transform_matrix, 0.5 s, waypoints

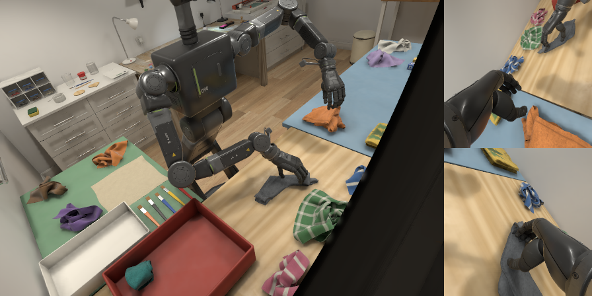R 426 40 823, 7 3 -100, 85 52 8, 54, tips 15 10 124, 21 78 125, 4 80 125, -13 79 122, -28 81 110. L 376 374 968, 6 -5 -100, -76 64 -7, 40, tips 15 -19 124, 21 -74 126, 4 -74 125, -13 -75 122, -27 -76 109. Base. Camera 843 -561 1619, -63 44 -64, 68 72 -17
right matrix: -0.517 0.853 0.071 0.426 0.856 0.516 0.034 0.040 -0.008 0.078 -0.997 0.823; gripper: 0.054; thumb: 0.015 0.010 0.124; index: 0.021 0.078 0.125; middle: 0.004 0.080 0.125; ring: -0.013 0.079 0.122; little: -0.028 0.081 0.110
left matrix: -0.642 -0.765 0.058 0.376 -0.767 0.640 -0.046 0.374 -0.002 -0.074 -0.997 0.968; gripper: 0.040; thumb: 0.015 -0.019 0.124; index: 0.021 -0.074 0.126; middle: 0.004 -0.074 0.125; ring: -0.013 -0.075 0.122; little: -0.027 -0.076 0.109
base: 0.000 0.000 0.000

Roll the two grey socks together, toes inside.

right matrix: -0.517 0.854 0.056 0.432 0.856 0.517 0.026 0.044 -0.006 0.061 -0.998 0.823; gripper: 0.073; thumb: 0.015 -0.001 0.124; index: 0.021 0.088 0.125; middle: 0.004 0.088 0.125; ring: -0.013 0.088 0.122; little: -0.027 0.090 0.108
